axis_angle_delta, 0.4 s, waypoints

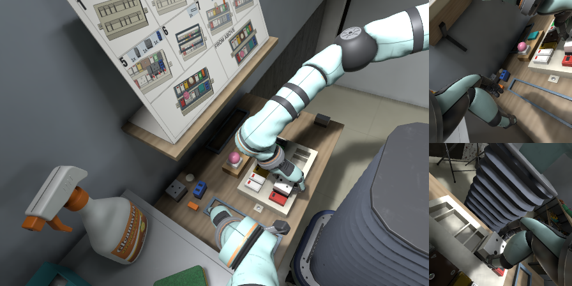R 342 93 78, 9 -8 -99, -100 -2 -9, 39, tips 13 13 104, 18 65 105, 3 65 105. L 403 294 121, 0 0 -100, -94 34 0, 50, tips 13 -8 104, 17 -71 106, 4 -71 105. Base. Camera 269 408 671, 43 -44 -79, -82 -56 -14

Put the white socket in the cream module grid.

right position: -0.2 0.2 -0.7; rotation: 0.56 0.80 -0.24 0.4; gripper: 2.5; thumb: 0.2 2.2 -0.5; index: 0.0 -1.4 -0.3; middle: 0.0 -0.7 -0.2
left position: 0.0 0.0 0.1; rotation: 0.91 -0.13 0.40 0.2; gripper: 5.1; thumb: 0.0 0.0 0.0; index: 0.0 0.0 0.0; middle: 0.0 0.0 0.0
base: 0.0 -0.1 0.0
